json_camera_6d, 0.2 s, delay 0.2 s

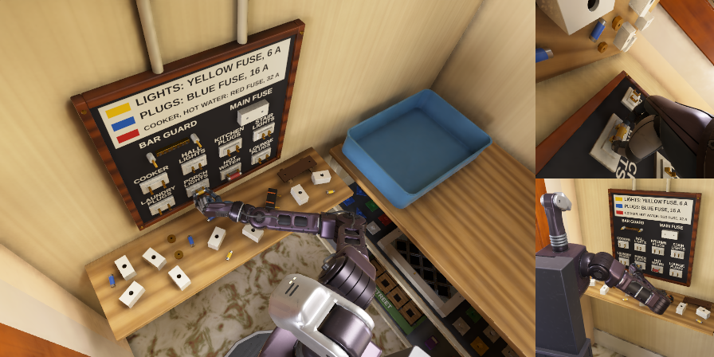R -205 46 1092, -57 -71 41, -81 45 -37, 14, tips 12 23 104, 12 60 105, 5 37 52, -9 36 47, -18 35 43. Base. Camera 1906, 8 -55 -83
{"arm": {"position": [-0.205, 0.046, 1.092], "rotation": [-0.078, 0.549, 0.832, -0.815, 0.446, -0.371], "gripper": 0.014, "thumb": [0.012, 0.023, 0.104], "index": [0.012, 0.060, 0.105], "middle": [0.005, 0.037, 0.052], "ring": [-0.009, 0.036, 0.047], "little": [-0.018, 0.035, 0.043]}, "base": [0.000, 0.000, 0.000]}

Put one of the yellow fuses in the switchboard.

{"arm": {"position": [-0.202, 0.047, 1.091], "rotation": [-0.079, 0.547, 0.834, -0.818, 0.443, -0.368], "gripper": 0.019, "thumb": [0.012, 0.017, 0.104], "index": [0.012, 0.064, 0.105], "middle": [0.005, 0.037, 0.052], "ring": [-0.009, 0.036, 0.047], "little": [-0.018, 0.035, 0.043]}, "base": [0.000, 0.000, 0.000]}
